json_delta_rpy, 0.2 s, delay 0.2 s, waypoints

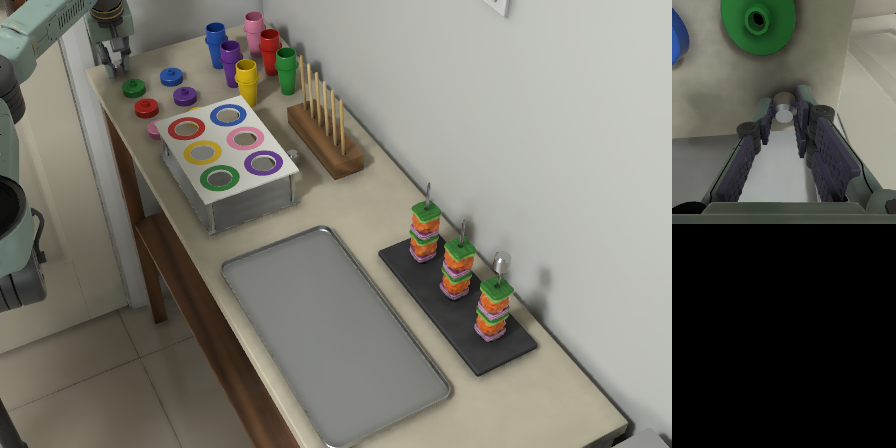R 440 717 26, -1 24 -97, -100 -7 0, 21. Base. Camera 421 -857 1049, 21 68 -70, 95 -30 -1

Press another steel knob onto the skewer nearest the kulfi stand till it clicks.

{"arm": {"position": {"x": 0.0, "y": 0.0, "z": 31.0}, "rotation": {"roll": -0.2, "pitch": 0.1, "yaw": 0.1}, "grip": 0.10}, "base": {"forward": -0.1, "left": 0.1, "turn_left": 0.0}}
